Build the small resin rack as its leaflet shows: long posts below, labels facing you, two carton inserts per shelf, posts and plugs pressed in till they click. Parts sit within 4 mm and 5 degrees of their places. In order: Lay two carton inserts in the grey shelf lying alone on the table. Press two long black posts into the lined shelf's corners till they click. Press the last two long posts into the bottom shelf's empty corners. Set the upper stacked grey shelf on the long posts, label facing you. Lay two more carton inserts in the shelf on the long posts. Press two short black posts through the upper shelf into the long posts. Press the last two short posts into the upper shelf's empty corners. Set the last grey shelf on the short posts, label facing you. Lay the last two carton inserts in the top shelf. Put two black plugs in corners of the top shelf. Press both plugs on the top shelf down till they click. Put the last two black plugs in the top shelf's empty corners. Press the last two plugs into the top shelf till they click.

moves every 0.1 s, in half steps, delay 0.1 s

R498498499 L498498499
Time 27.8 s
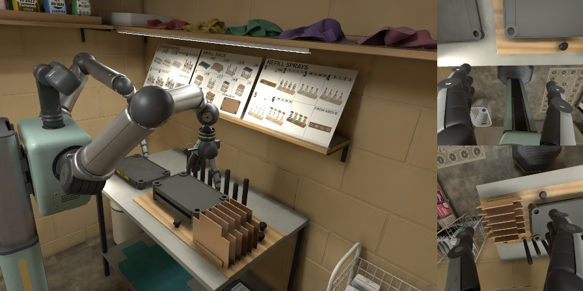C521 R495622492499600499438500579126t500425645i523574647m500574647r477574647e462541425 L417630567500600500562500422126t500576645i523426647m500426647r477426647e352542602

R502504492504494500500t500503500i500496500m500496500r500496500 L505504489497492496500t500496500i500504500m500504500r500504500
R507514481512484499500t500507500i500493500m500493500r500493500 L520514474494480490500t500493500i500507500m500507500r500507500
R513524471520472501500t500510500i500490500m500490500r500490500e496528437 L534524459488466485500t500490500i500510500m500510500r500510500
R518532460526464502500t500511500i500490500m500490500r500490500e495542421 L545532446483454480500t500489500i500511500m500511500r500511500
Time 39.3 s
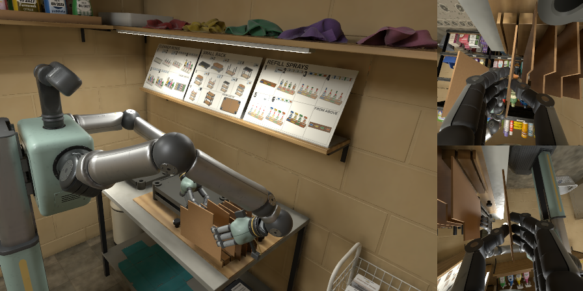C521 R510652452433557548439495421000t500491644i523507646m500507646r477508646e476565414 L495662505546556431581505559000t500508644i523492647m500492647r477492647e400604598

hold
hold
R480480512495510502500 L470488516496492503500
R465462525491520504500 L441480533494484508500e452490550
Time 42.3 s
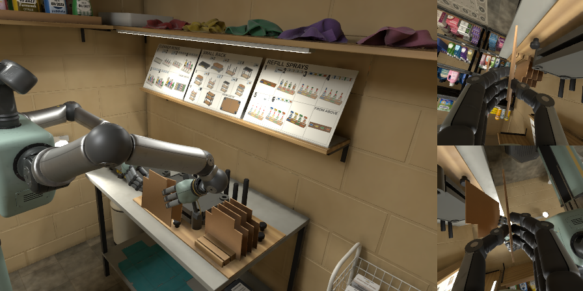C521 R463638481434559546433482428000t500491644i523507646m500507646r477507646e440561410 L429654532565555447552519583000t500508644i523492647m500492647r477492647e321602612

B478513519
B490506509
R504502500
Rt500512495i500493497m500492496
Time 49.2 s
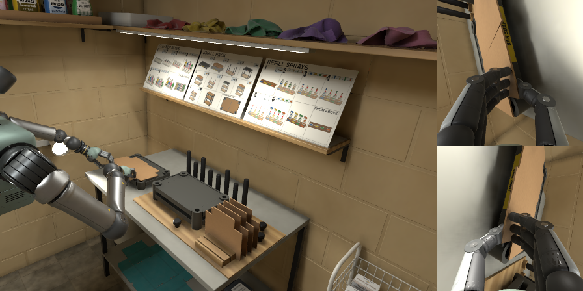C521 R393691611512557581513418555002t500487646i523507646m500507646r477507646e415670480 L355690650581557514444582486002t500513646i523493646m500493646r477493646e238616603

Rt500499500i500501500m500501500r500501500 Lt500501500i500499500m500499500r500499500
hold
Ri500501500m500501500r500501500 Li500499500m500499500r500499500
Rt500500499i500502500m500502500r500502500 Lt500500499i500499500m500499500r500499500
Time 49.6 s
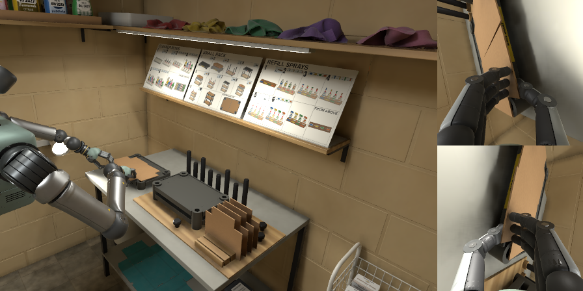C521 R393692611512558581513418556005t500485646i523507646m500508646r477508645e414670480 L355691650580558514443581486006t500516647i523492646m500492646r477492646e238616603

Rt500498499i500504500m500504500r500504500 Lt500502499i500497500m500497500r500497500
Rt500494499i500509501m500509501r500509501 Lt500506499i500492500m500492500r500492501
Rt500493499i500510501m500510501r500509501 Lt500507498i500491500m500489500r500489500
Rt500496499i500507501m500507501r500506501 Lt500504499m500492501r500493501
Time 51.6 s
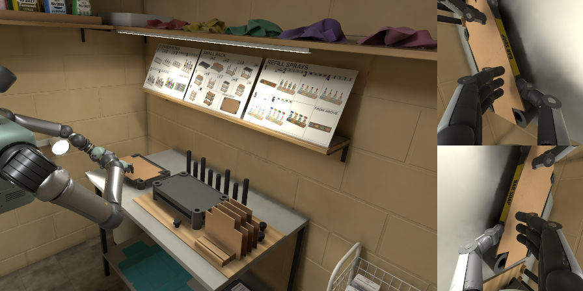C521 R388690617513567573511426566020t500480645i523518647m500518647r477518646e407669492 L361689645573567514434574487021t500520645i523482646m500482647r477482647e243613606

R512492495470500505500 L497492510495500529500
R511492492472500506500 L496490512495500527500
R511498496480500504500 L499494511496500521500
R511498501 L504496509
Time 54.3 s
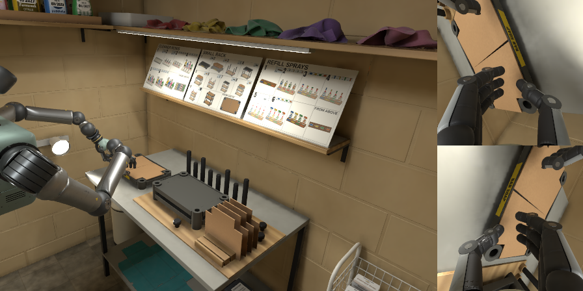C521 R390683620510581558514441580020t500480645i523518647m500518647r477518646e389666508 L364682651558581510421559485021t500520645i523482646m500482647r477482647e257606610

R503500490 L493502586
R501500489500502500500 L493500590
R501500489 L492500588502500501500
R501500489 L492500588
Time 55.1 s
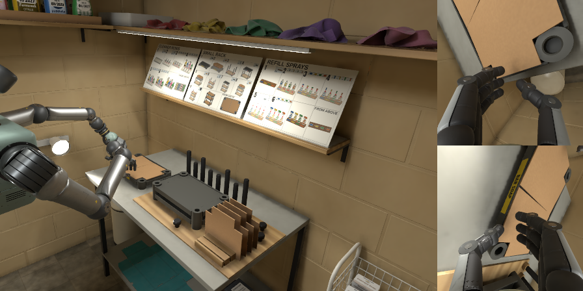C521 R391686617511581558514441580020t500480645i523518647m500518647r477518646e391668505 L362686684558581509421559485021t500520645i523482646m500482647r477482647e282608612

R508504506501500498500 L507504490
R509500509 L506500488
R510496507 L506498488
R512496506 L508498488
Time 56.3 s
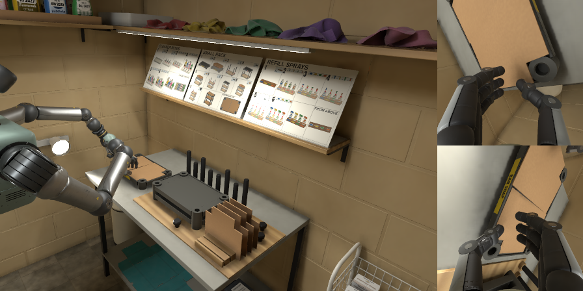C521 R393683620511581558514441579020t500480645i523518647m500518647r477518646e391665507 L363683671558581511421559486021t500520645i523482646m500482647r477482647e267606612

R496498504 L502502403
R496494504 L501500409
R496496500 L501510431
L504522466
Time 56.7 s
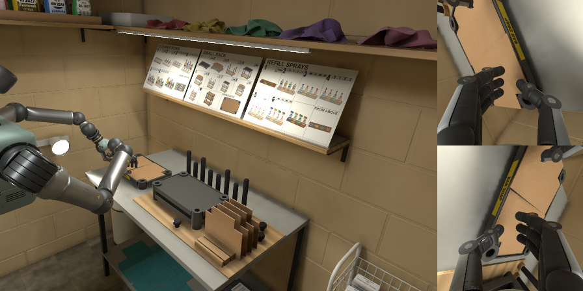C521 R392682621511581558514441580020t500480645i523518647m500518647r477518646e392664509 L363683650558580511421559485021t500520645i523482646m500482647r477482647e255607610

L508524493
L509514505
R501498498 L510504507
L510498507
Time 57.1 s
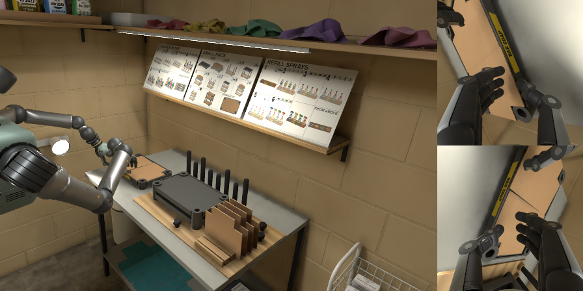C521 R392682622511581558514441580020t500480645i523518647m500518647r477518646e391664509 L365688647558580510421559485021t500520645i523482646m500482647r477482647e256609610

L512496506
L512496508
L504494504
L496488496
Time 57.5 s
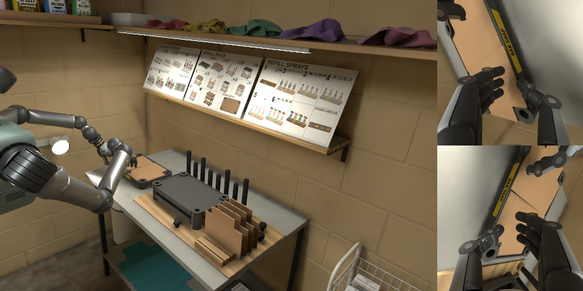C521 R391682621511581558514441579020t500480645i523518647m500518647r477518646e391664509 L367688649558581510421559485021t500520645i523482646m500482647r477482647e259609611

L491478491t500499499
L494468495
L498470499e502484501
L501482498
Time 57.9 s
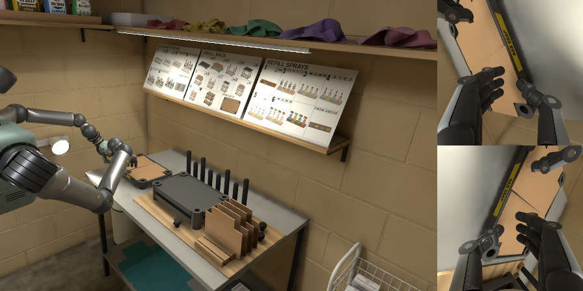C521 R391682622511581558514441579020t500480645i523518647m500518647r477518646e391664509 L366684649559580510421560485020t500519645i523482646m500482647r477482647e257608610

hold
hold
L499498497
L499498511
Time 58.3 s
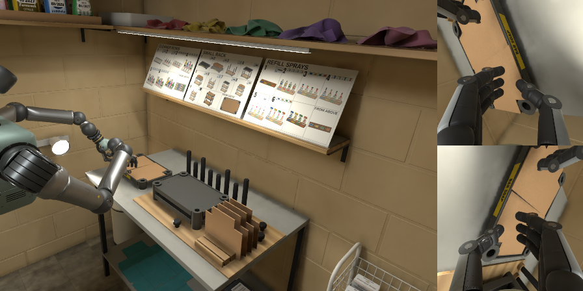C521 R392682622511581558514441579020t500480645i523518647m500518647r477518646e391664509 L366682649559580510421559485020t500519644i523482646m500482647r477482647e257606610

L498500535
L499500560
L497500581500502500500
L495500589
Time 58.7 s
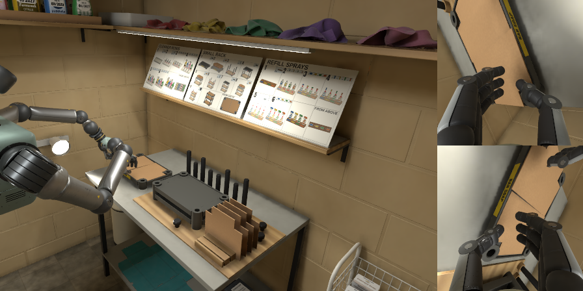C521 R392682622511581558514441579020t500480645i523518647m500518647r477518646e391664509 L365682659559580510421559485020t500519644i523482646m500482647r477482647e260607611

L494500596502502501500
L496502592
L498504584e607502496
L499508564502500501500e606508491
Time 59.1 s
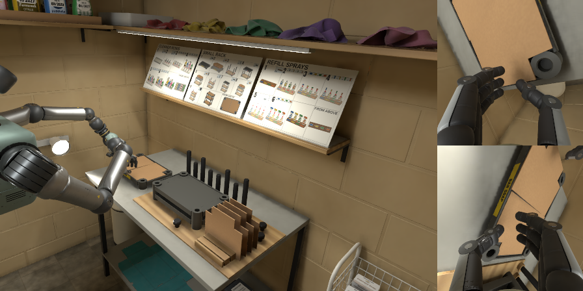C521 R392682622511581558514441579020t500480645i523518647m500518647r477518646e392664509 L365684679559580508421559486020t500519644i523482646m500482647r477482647e276607612

L503514530
L504522502
L505512489
L507500486
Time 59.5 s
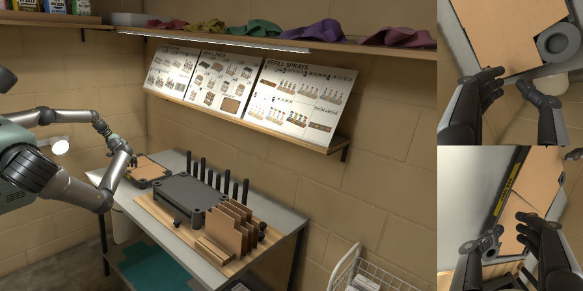C521 R392682622511581558514441579020t500480645i523518647m500518647r477518646e391664509 L366688686559581508420559487020t500519644i523482646m500482647r477482647e290609610

L511498483
L506494488
L496484498
L489478495
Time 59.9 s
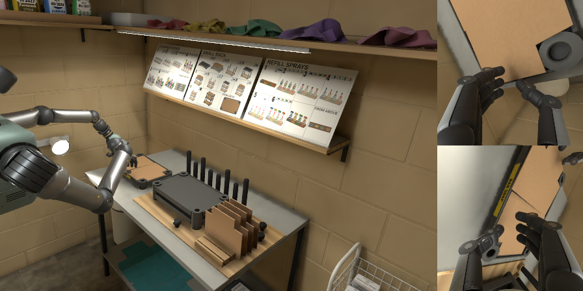C521 R392682622511581558514441579020t500480645i523518647m500518647r477518646e391664509 L367687684558581509420559487020t500519644i523482646m500482647r477482647e288609611

L491476469
L495480439
L497488418
L498496407
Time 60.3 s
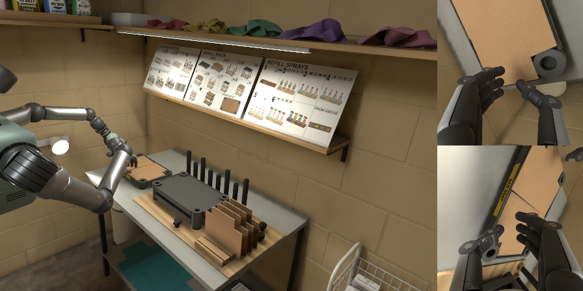C521 R391682622511581558514441579020t500480645i523518647m500518647r477518646e391664509 L366683676558581509420559487020t500519644i523482646m500482647r477482647e277606612

L498500402
L498500402
L499500405498500499500
L499506421e474502498
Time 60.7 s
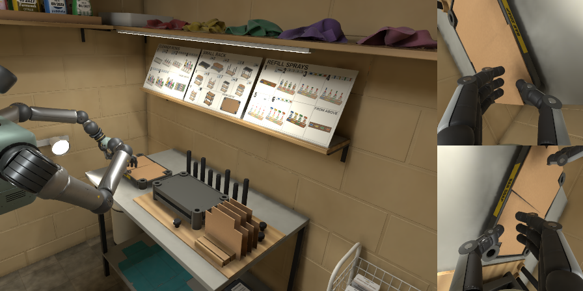C521 R392682622511581558514441579020t500480645i523518647m500518647r477518646e391664509 L365683656558581510420559487020t500519644i523482646m500482647r477482647e261607611

L502520456
L506524488
L511516501
L511506505
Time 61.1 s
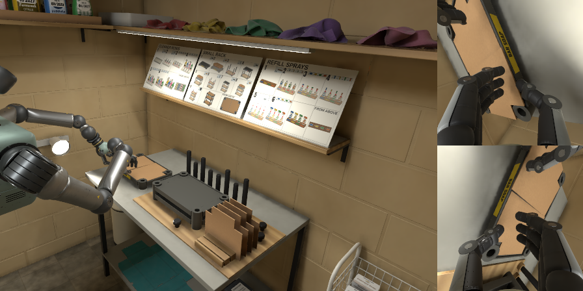C521 R392682622511581558514441579020t500480645i523518647m500518647r477518646e391664509 L365687648558581509420559487020t500519644i523482646m500482647r477482647e257608610

L510498507
L510496507
L511496510
L508496506t500500501
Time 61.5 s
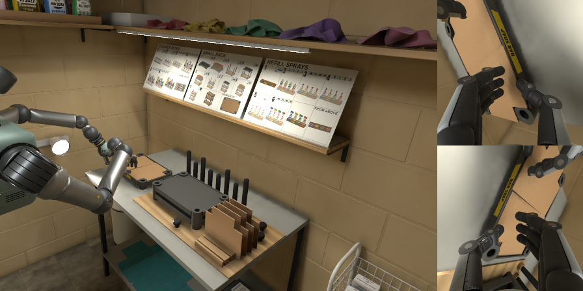C521 R391682621511581558514441579020t500480645i523518647m500518647r477518646e391664509 L368688650558581509420559487021t500520644i523482646m500482647r477482647e260609611

L497490496
L492480489
L494468490
L498468495
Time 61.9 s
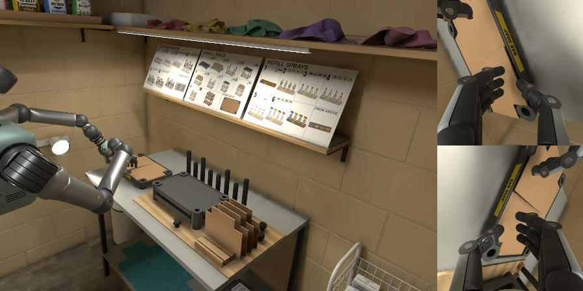C521 R392682622511581558514441579020t500480645i523518647m500518647r477518646e391664509 L367685650559581509421559487021t500520645i523482646m500482647r477482647e260608611

L501482498
hold
hold
hold
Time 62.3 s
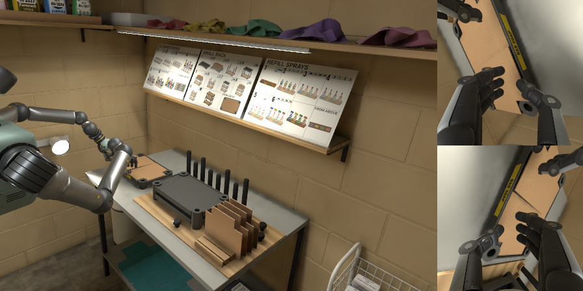C521 R392682622511581558514441579020t500480645i523518647m500518647r477518646e391664509 L367682650559581509421559487021t500520645i523482646m500482647r477482647e259606611

L498498521
L497498550
L495500572
L494502587
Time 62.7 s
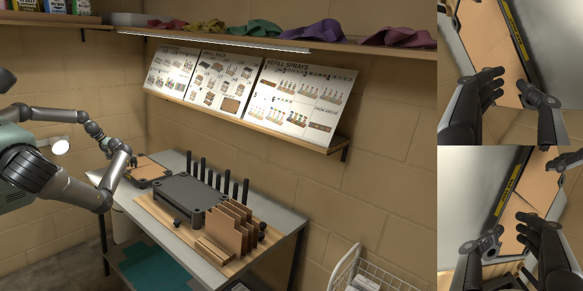C521 R391682621511581558514441579020t500480645i523518647m500518647r477518646e391664509 L367682657559581509421559487021t500520645i523482646m500482647r477482647e261606611

L494502591502502501500
L493500593
L493502584e599502499
L493506575e611508489
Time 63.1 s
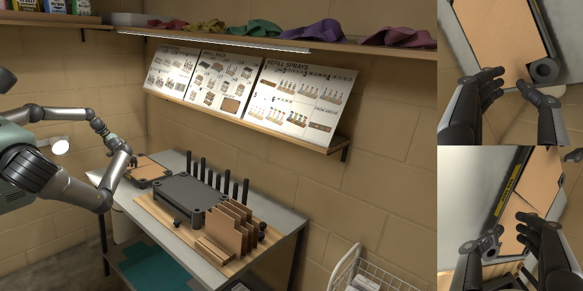C521 R392682622511581558514441579020t500480645i523518647m500518647r477518646e391664509 L366683678559581508420559487021t500520645i523482646m500482647r477482647e276607612

L500510549e592516486
L504518515
L504518496
L506506488
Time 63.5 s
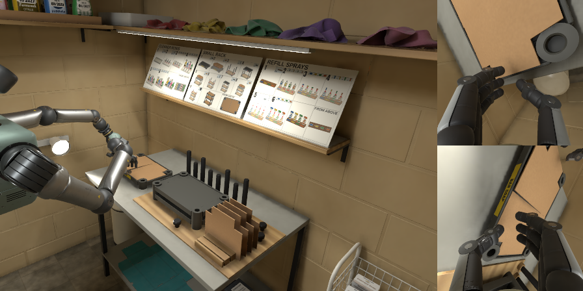C521 R392682622511581558514441579020t500480645i523518647m500518647r477518646e392664509 L366688686558581508420559487021t500520645i523482646m500482647r477482647e292609610

L508498484
L508498484
L503492490
L493482501
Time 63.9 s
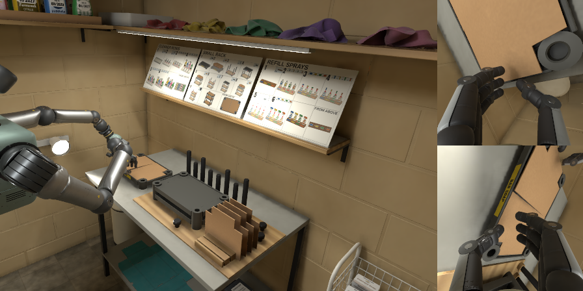C521 R391682622511581558514441579020t500480645i523518647m500518647r477518646e392664509 L368688684558581508420559487021t500520645i523482646m500482647r477482647e290609610

L490476493
L497474471
L500480446
L501490427
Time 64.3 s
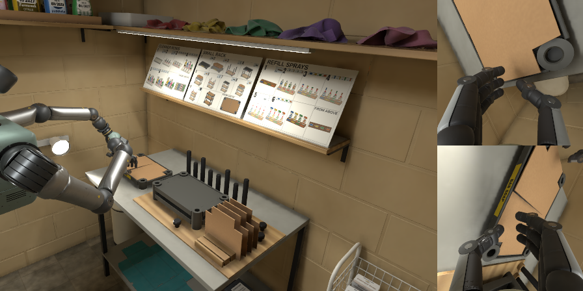C521 R392682622511581558514441579020t500480645i523518647m500518647r477518646e392664509 L367683681559581509420559487021t500520645i523482646m500482647r477482647e285606611

L502494420
L505496420
L507496420
L505496420
